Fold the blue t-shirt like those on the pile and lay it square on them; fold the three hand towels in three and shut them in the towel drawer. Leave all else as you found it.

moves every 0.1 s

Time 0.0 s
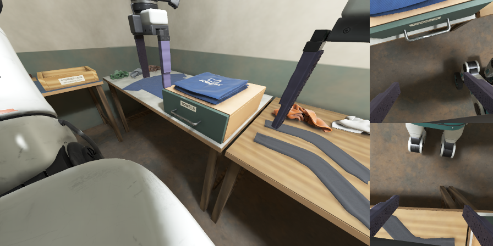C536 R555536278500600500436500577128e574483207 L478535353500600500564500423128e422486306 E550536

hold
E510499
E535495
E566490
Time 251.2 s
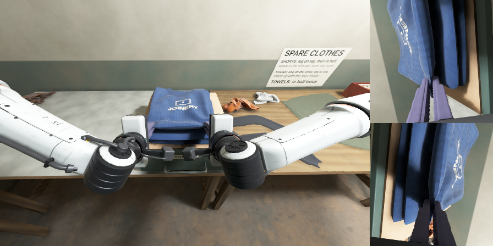C543 R524583331498550586499413550007e597532290 L471583330498550587501587450007e407515286 E500543

R500499506 L500500507 B494500500
R499500507 L500500507 B492500500
R500500508 L500500508 B491500500
R500500509 L500499509 B491500500
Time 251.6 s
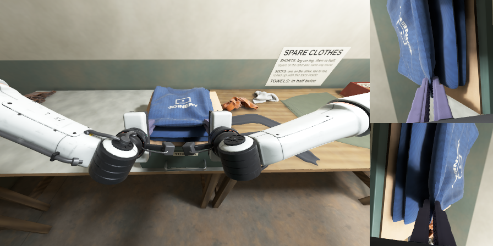C543 R524583335498550587499413550007e598532289 L471583334498550587501587450007e406515286 E500543

R500500510 L500500510 B490500500
R500500511 L500500511 B489500500
R500499511 L500500511 B488500500
R500499512 L500500512 B487500500
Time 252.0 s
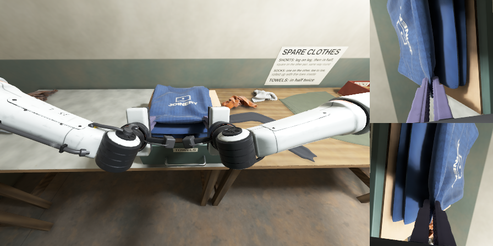C543 R524583340498550587499413550007e598532289 L471583338498550587501587450007e405516285 E500543

R500500513 L500500513 B487500500
R500500514 L500500513 B486500500
R500500514 L500500514 B485500500
R500500514 L500500515e501498500 B485500500
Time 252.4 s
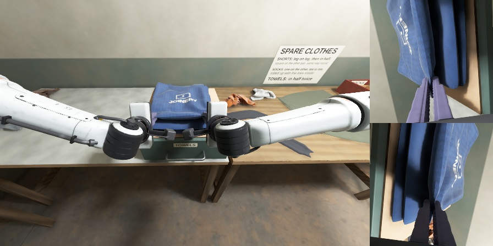C543 R524583346498550586499414550007e599532288 L471583344498550587501587450007e405516285 E500543

R500500515 L500500515 B485500500
R500501516 L500500515 B484500500
R500500516 L500500515 B484500500
R500499515 L500499516 B484500499
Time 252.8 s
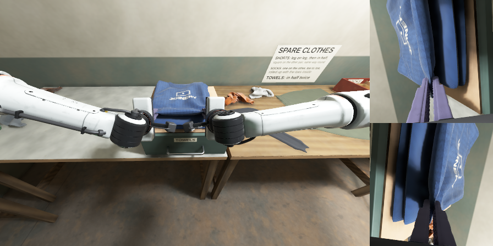C543 R524583353498550586499414550007e599533289 L471583352498550587501587450007e405516286 E500543

R500500516e497498501 L500500517 B483500499
R500500516e497497501 L501500516 B483500500
R500499516e497499501 L500499515 B483500500
R500500516e498500501 L500500516 B484500500
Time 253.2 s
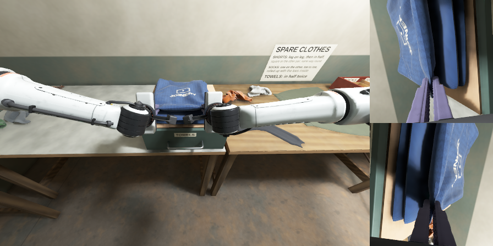C543 R524583360498550587499413550007e598532289 L471583359498550587501587450007e406517286 E500543

R500500516 L500500516 B484500500
R500500516 L500500516 B484500500
R499500515 L500500516 B484500500
R500500515 L500500515 B484500500
